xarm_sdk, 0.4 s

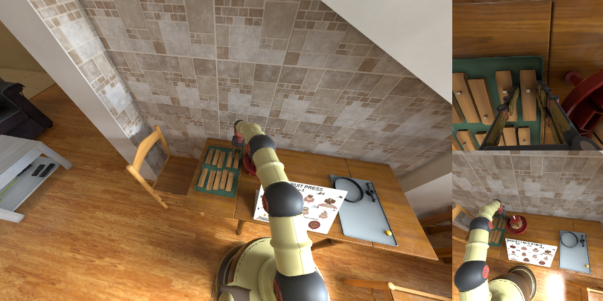R 765 180 769, -15 2 -99, -10 -100 0, 42. Base. Camera 57 201 1749, 61 5 -79, 9 -100 0
arm.set_servo_cartesian([764.6, 179.5, 768.6, -180.0, 8.5, -5.6])
arm.set_gripper_position(268)
base.move(0.0, 0.0, 0.0)

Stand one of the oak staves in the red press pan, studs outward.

arm.set_servo_cartesian([764.3, 179.4, 768.5, -180.0, 8.5, -5.6])
arm.set_gripper_position(178)
